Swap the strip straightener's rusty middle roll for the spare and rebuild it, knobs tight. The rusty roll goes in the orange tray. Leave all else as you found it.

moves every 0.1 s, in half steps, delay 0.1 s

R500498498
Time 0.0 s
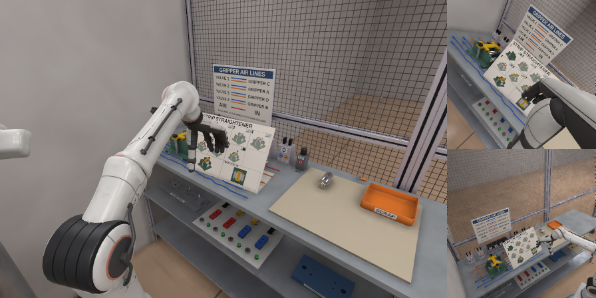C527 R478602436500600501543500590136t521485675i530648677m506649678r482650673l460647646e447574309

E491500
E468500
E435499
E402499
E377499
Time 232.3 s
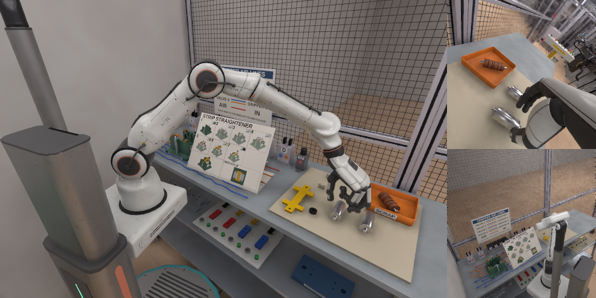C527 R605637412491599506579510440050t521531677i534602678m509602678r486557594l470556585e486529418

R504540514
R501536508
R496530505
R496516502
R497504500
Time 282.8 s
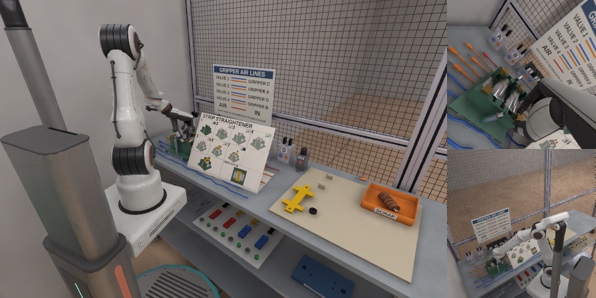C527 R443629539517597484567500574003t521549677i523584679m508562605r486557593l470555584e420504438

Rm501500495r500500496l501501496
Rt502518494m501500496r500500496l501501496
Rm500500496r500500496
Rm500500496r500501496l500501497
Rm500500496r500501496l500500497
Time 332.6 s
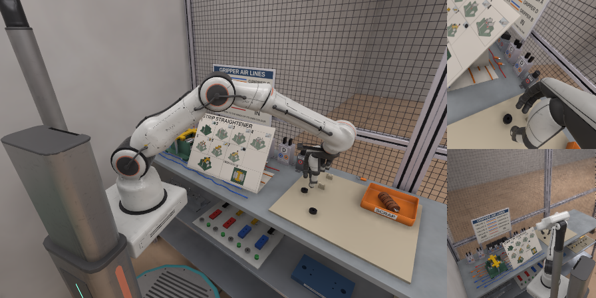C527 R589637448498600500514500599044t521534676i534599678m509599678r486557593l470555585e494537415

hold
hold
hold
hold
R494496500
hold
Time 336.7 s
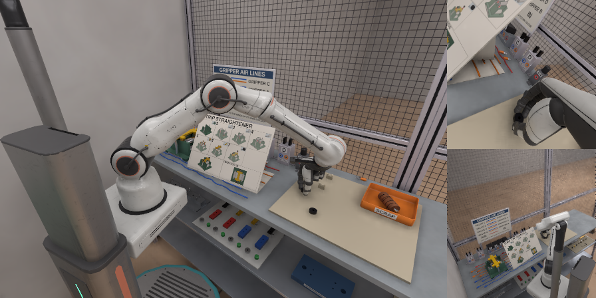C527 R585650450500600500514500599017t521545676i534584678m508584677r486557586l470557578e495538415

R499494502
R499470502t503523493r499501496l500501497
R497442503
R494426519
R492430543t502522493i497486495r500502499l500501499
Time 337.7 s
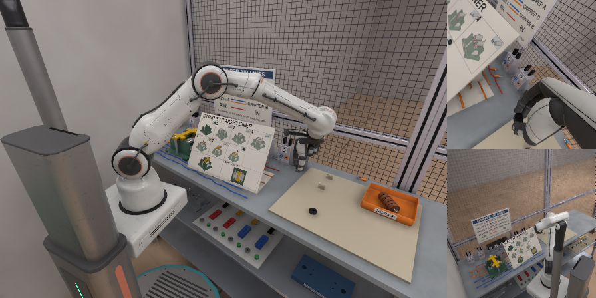C527 R582631471499600500515501599017t521545676i534584678m509584677r486560580l469559573e487530424

R459472599501502498500
R451474596501504498500
R444476592
R435480587501504498500
R429482582503504500500
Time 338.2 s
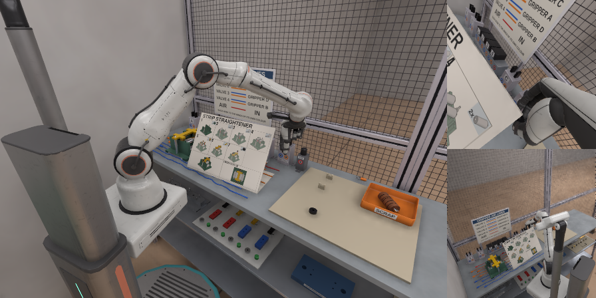C527 R570625499499600499518501598017t521545676i534584678m509583677r485561580l469559573e478524434

R422484575503504500500
R416486570501506498500
R411488569501506498500
R411490569501504498500
R411492566502504501500
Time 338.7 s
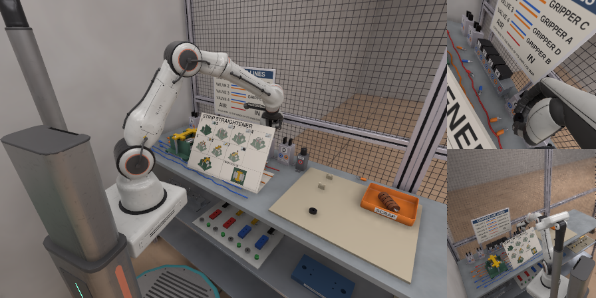C527 R549621520500600500523500597017t521545676i534584678m509583677r485561580l469559573e465516439

R411494566502506501500
R412494564500506500500
R411496566500504500500
R411496566501504498500t504522493i497485494
R410496565501504498500
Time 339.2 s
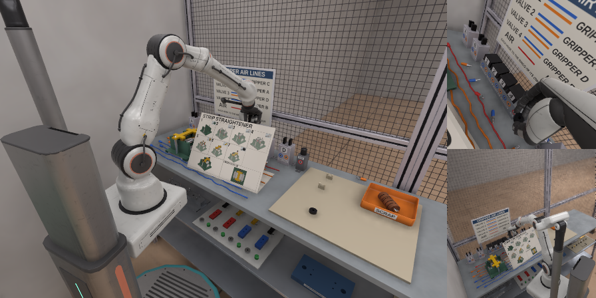C527 R525620539500600500528500596017t521545676i534584678m509582677r485561580l469559573e453511442

R409496562502504501500
R409498559502506501500m500493497
R406496556
R403494554501504498500
R401494550500506500500
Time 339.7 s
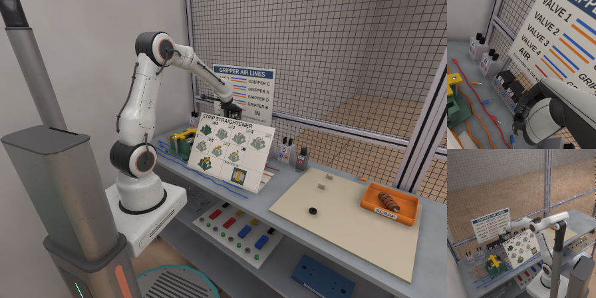C527 R500620556500600500533500594016t521545676i534584678m509582677r485561580l469559573e443510446

R401494544502506501500
R398492538502504501500
R396490534502504501500
R396488529502504501500
R398488523502504501500
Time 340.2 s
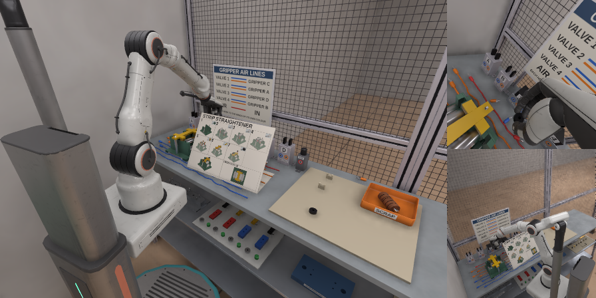C527 R472619569500600500537500593016t521545676i533584678m509582677r485561580l469559573e434509448

R417490516500504500500
R438492510
R468496504
hold
R503498497500500503500
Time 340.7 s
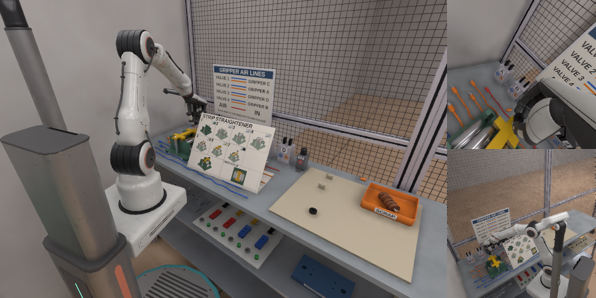C527 R452617573501600500540500592016t521545676i533584678m509581677r485561580l469559573e428508449

Rt502516496i498488496m499497499l500500499
Rt502515496m500498499
R500498497
Rm500497499l501500500
hold
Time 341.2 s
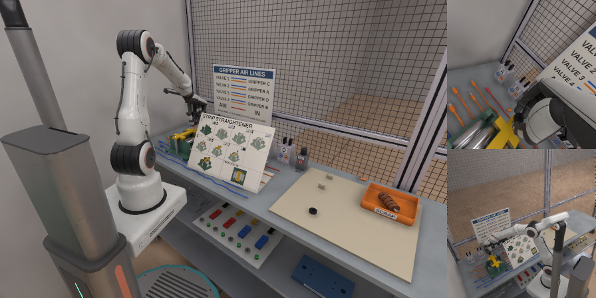C527 R452617573500600500540500592017t520545676i534584678m509582677r485561579l468559572e428508449

hold
hold
hold
hold
hold
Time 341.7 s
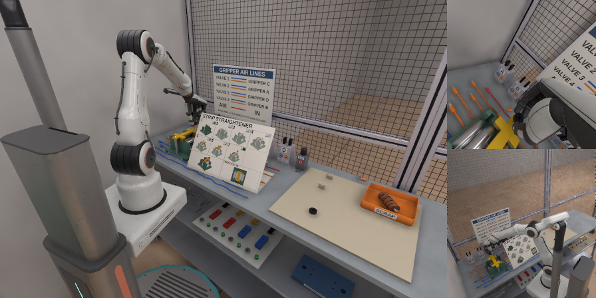C527 R452617573500600500540500592018t521545676i534584678m508584678r485561579l469559572e428508449

R502498494
hold
Rt503517495
hold
Rt503518495m500494498
R503500497i498487496
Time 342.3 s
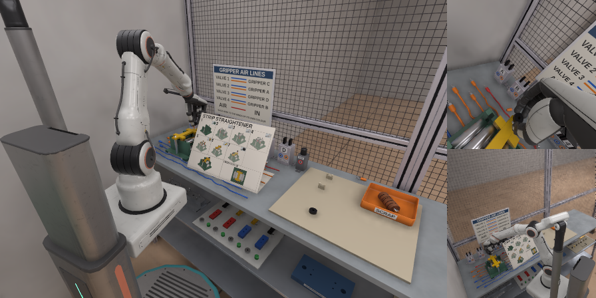C527 R453617573500600500540500592018t521545676i534584678m508584678r485561579l469559572e428508449

R501512496
R500522494m500493497
R501524496
R500518497500504500500
R500508497500518500500
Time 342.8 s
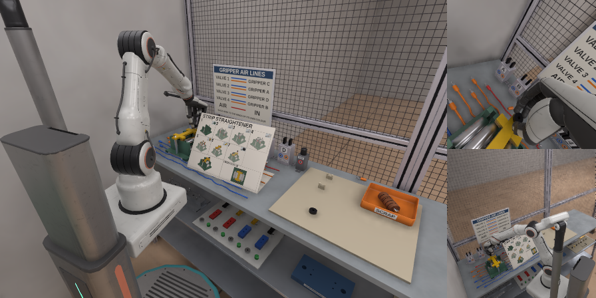C527 R453621573500600500540500592018t521545676i535583678m509584678r485561579l469559572e428509450

R501506496500534500500t503521494i496487495m500493497
R501506496500540500500t503523493i496485495m500492497
R501506496498544499500
R502506494498560499500
R502506494498574499500i496485494
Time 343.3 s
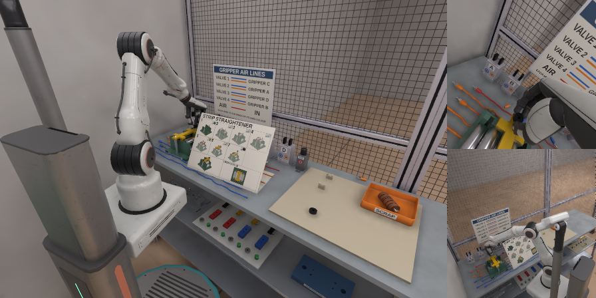C527 R453621573499600501565500576017t522545676i535584678m509583677r485561579l469559572e426510453

R500498497500552497500
R500492497
R500490497
hold
hold
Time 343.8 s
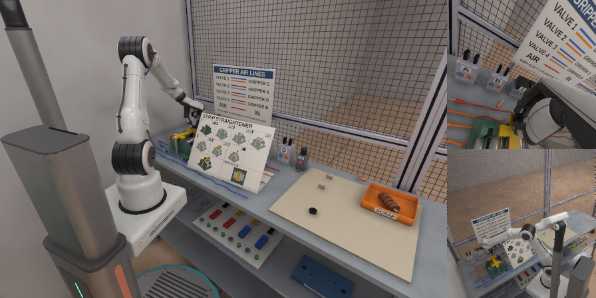C527 R453622572500600500588500548018t521545676i534583678m509584678r485561579l469559572e423513458

Rt502513496i498492497m500495498
Rt500501500i500499500m500499500l500500501
Rt500499500i500501500m500501500l500500501
Rt500498500i500501500m500502500l501500500
Ri500502499m500502499l501500500
Rt500498500i500502500m500502500
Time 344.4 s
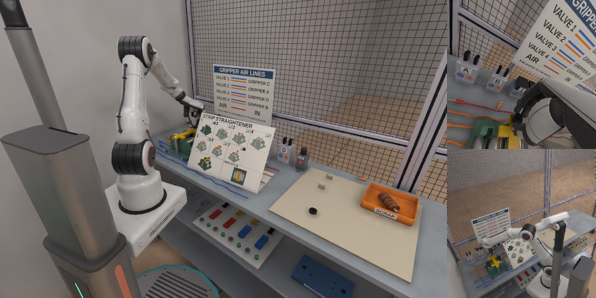C527 R453620572500600501588499548022t521542676i534585678m509586678r485562580l468559572e423512458

Rt500493500i499510500m500510500r500499502l500499502
Rt500494500m500509500r501497508l501497507
Rt500497500r500498505l501498505
Rr500498509l502498508
R487500499r500498507l501499506
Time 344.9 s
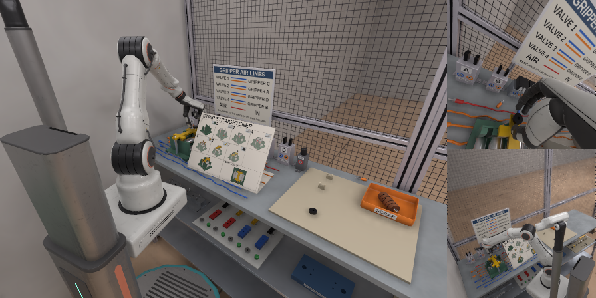C527 R453621572500600500588500548037t521537676i533595678m509596678r486559586l469557578e423513458

R461504511l501499506
R463506497r500500503
R502504449r500500502
R541502432m500491498
R563502470m500489497
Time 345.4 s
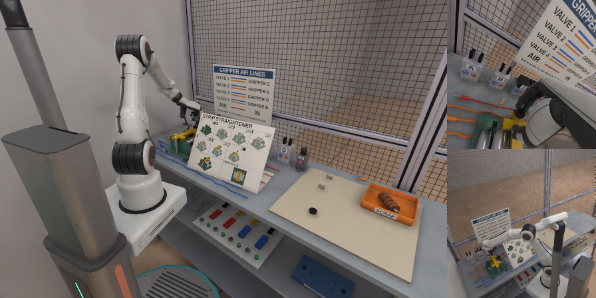C527 R450621569501600501587499549043t521537676i536604679m509600679r486557593l470556584e422511456

R544504525i498491498m500497499
R498500572m500501500
R458500564i500499500
R438496520t505504500
R458498463i500501500
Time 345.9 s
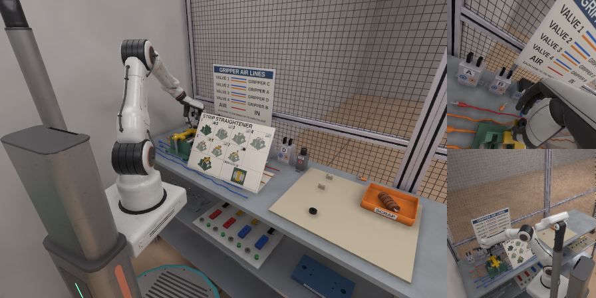C527 R451622578500600500588500548038t520536677i533595678m509595677r486557594l470556584e423515462

R507496422t501501500
R547500424
R563502467m499489498
R544502525i499491499m500497500
R498500572i500498500m500499500
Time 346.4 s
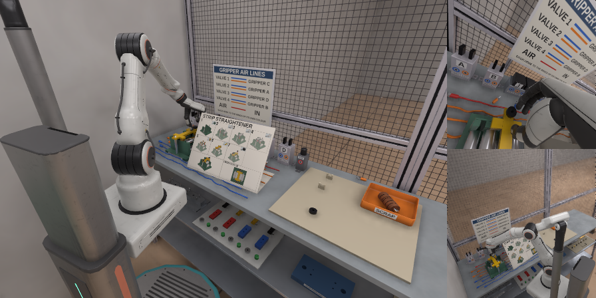C527 R457622567500600501588500548037t522538677i533596678m509595678r486557594l470556584e424510454

R456500565m500501500
R436498521
R459498462
R506496420
R546500423
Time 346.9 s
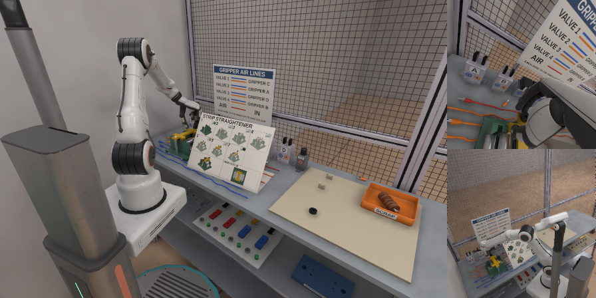C527 R448622573501600501587499549042t522537677i534595678m510606680r486557594l470556584e421514460

R563502470m500489497
R544502525i498491498m500498499
R498500572i500498500
R456500565
R438498520m500501501
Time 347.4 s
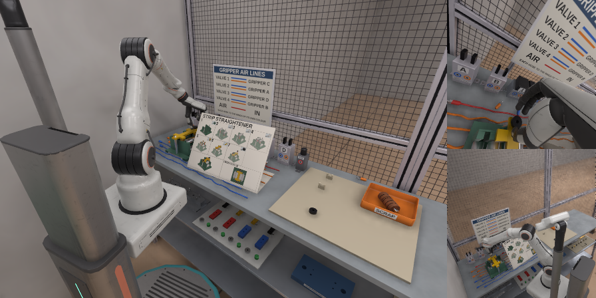C527 R454622576499600500588501548041t519533677i534595678m509595677r486557594l470556584e424514460

R458498463
R507496422
R547500424m499493498
R564502468m499489497
R544504525i497491498m500497499
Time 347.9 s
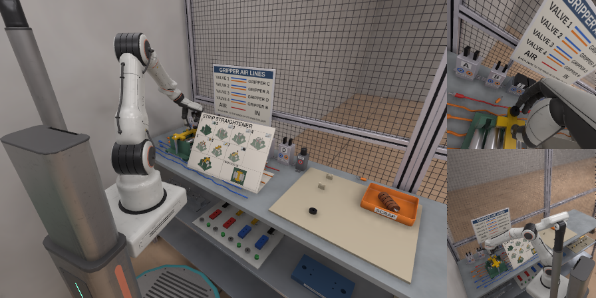C527 R454622566500600501587499548039t522537677i535600679m509596678r486557594l470556584e423510454

R498500572i499498499m500499500
R456500563m500501500
R438496520i501501500
R458498463
R506496423
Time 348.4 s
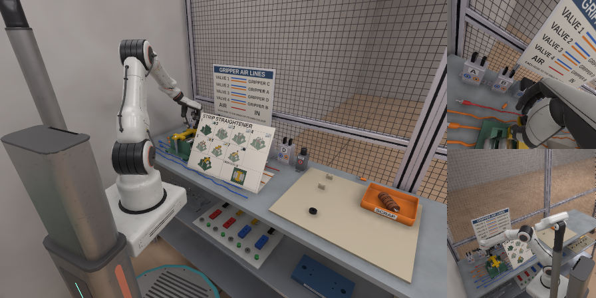C527 R448622576500600500588500548038t522537677i534595678m509598678r486557594l470556584e422515462

R546500426
R563502470m499489497
R544504525i497491499m500498500
R498500572i499498500
R458500564
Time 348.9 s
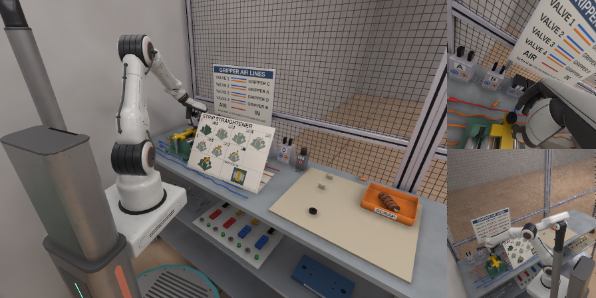C527 R457622571500600500588500548037t520536677i533595678m509595678r486557594l470556584e425512456

R438498520m500501500
R458498463i500501500
R504494422
R547500424m499493498
R564502468m499488497
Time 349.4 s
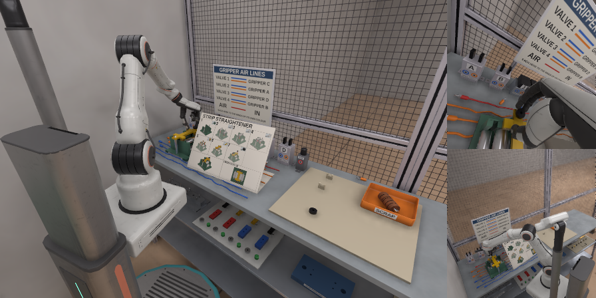C527 R450622569501600501587499549043t522537677i536604679m509600679r486557594l470556584e422512457

R543502527i498491499m500497499
R497500571i500498500m501500500
R458500564
R438498520
R456498465i500501500m500501500
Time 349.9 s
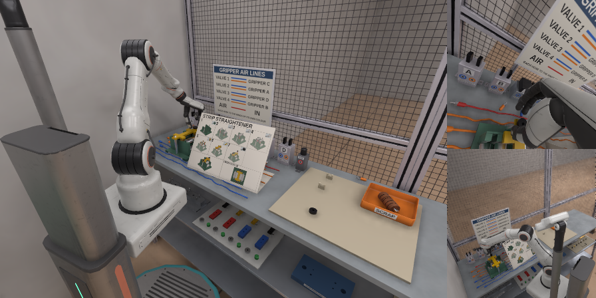C527 R451623578500600500588500548037t521537677i533595678m509595678r486557594l470556584e423515462

R504496422
R547500424m498493498
R564502468m498488497
R543502527i498491498m499497499
R498500572i500497499m500500501
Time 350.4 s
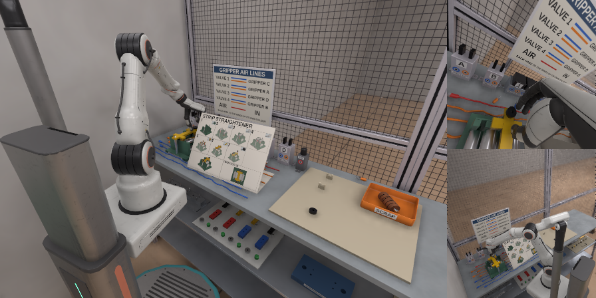C527 R457622567500600501588499548037t522538677i534596678m509595677r486557594l470556584e424510454

R458500564i500499500m500501501
R439498518i500501501
R458498463
R504496422
R547500424
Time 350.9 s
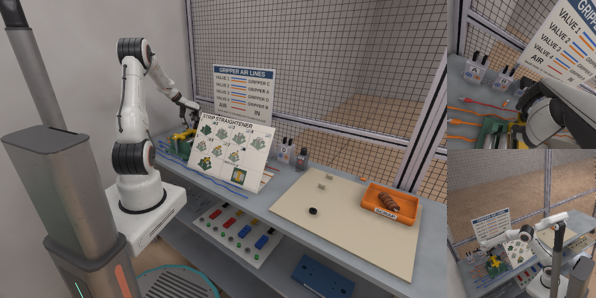C527 R448622573501600501587499549042t522538677i533596678m510606681r486557594l470556584e421514460

R564502468i499496499m500488496
R544504525i498491498m500498499
R498500572
R456500565i500499500
R438498520i501501500
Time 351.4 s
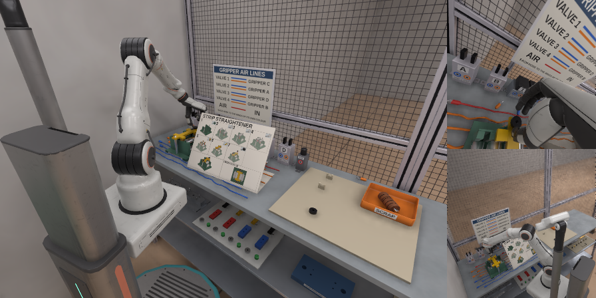C527 R454623575499600500588501548040t518533677i533595678m509595678r486557594l470556584e424514460

R458498463m500501500
R504496422
R547502424m499492498
R564504468m499487497
R546506524i497491499m500497500
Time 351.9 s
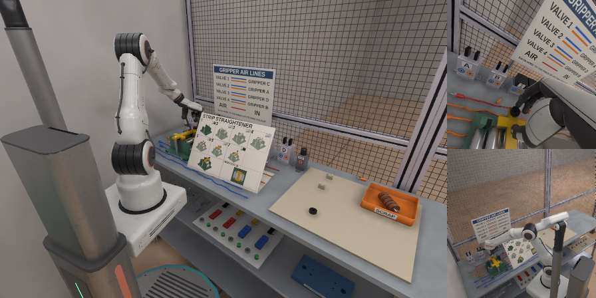C527 R454622566501600501587499549039t522538676i535600678m509596678r486557594l470556584e423510454

R497498571i499498500m501500500
R469498558m500502500
R477498502m500501500
R496498462
R502498467
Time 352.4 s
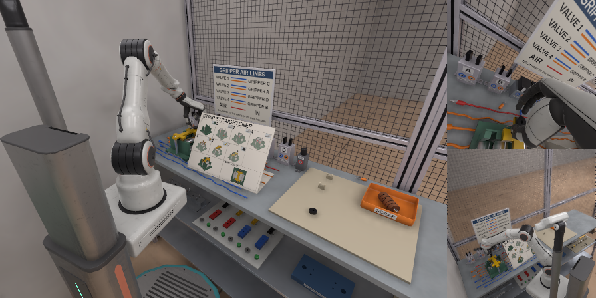C527 R453623574500600500588500548036t522538676i533595678m509596678r486557594l470556584e423514461

hold
Rt499500500
hold
R504484495t500496500i500504500m500504500
R511456494500502500500t500495500
